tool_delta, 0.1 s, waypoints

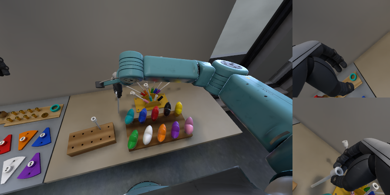R -124 355 346, -19 98 -4, -32 -3 95, 12, tips 15 32 124, 24 60 125, 6 59 125. L -450 206 269, 1 100 0, 22 0 -97, 36, tips 15 -22 125, 24 -72 125, 6 -73 125. Base. Head -13 48. Camera 626, 0 74 67, 100 0 0

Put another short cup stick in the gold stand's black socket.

R452509474500501501488t501514496i498491497m500494497 L500500499500500501499t500499499i500500500m500501500 B500500500 E503499
